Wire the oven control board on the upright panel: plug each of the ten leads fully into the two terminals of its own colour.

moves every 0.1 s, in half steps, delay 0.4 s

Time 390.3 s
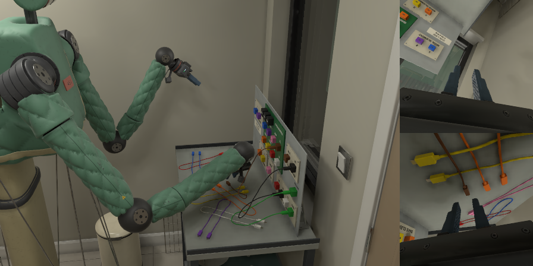C525 R532730621481584551406500466024e440701519 L499652712571569514462520590025e390717690

R499496494 L499496494
hold
L496496496
hold
hold
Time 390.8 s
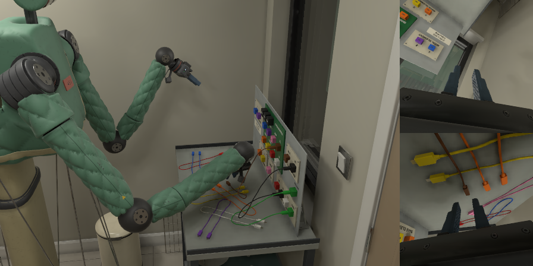C525 R532730621481584551406500466024e440701519 L500652712571569514462520590025e390717690

R496502500
R494508501500498500500
R492518505500494500500
R491526509500490500500
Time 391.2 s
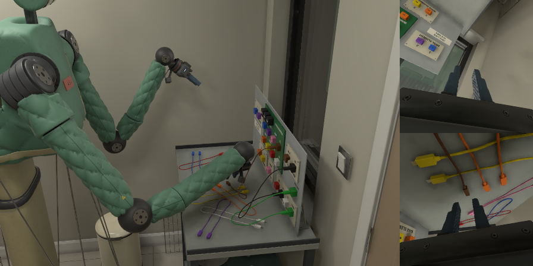C525 R532730620481584551406500466024e440701518 L499652712571569514462520590025e390717690

R491532509500490500500
R493532507500494500500
R496522504
R496512500
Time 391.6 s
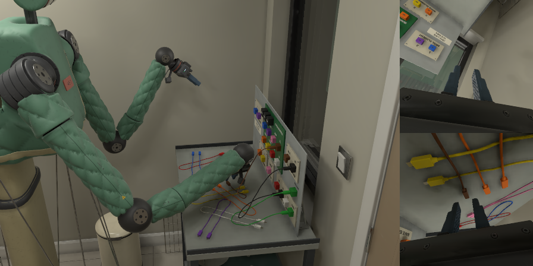C525 R531733621480584551407500463024e440701519 L499652712571569514462520590025e390717690

hold
hold
hold
hold
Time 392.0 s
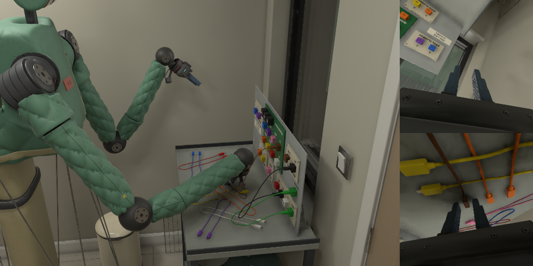C525 R530739623477584550409500459024e440701521 L500652712571569514462520590025e390717690

hold
R498498498500500500476
hold
hold
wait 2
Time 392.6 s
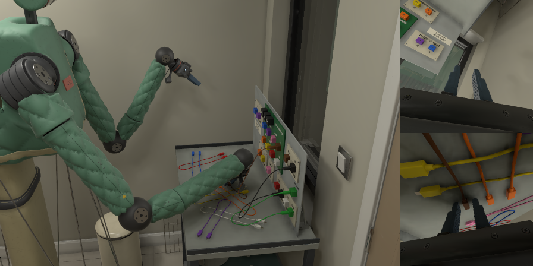C525 R530740623478584550409500459024e440701521 L499652712571569514462520590025e390717690

hold
R494486497
R488474497
R468462495
R446448493
R432430492
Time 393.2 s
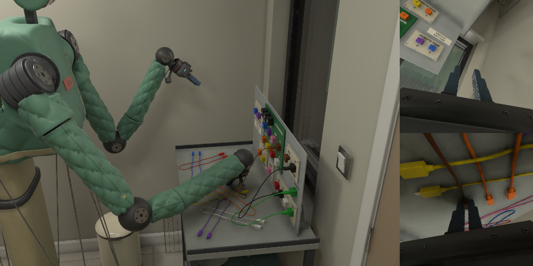C525 R530740623477584550409500459009e440701521 L499652712571569514462520590025e390717690

R427414488500502502500
R434406478497512510500e483508483
R443400465494524522500e485506489
R456420450491538533500e492496471
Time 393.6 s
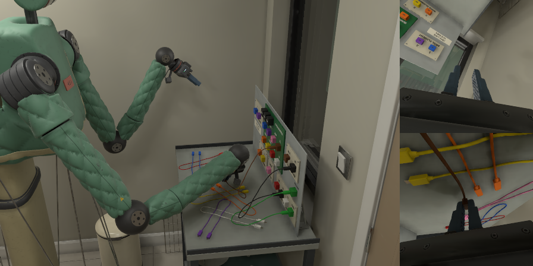C525 R525734623478584549409500459009e437703517 L500652712571569514462520590025e390717690

R469442441492550541500e499486448
R478452434496556548500e500482430
R483456436500554548500e487492445
R493456437506556549500
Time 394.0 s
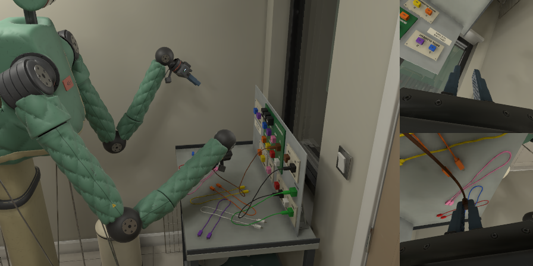C525 R510713618477584550405492469009e431705511 L499652712571569514462520590025e390717690

R503456442510556547500
R517458447514554543500
R531456446518556544500
R545456448523556540500
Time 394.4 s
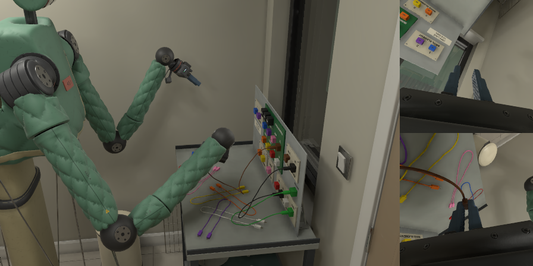C525 R505702605471577557408461507009e429703498 L500652712571569514462520590025e391717690

R557456449527554536500
R575454448531556533500e479520534
R587454449534556529500e486520545
R593452450538556527500e489520553
